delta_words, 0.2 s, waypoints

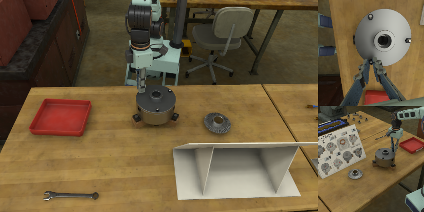R -40 573 643, 0 100 0, 33 0 -94, 12. Base. Camera 1583, 4 73 69, 100 -6 0

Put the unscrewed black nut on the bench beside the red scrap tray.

R left 2 up 16 away 1 cw 2 close 4
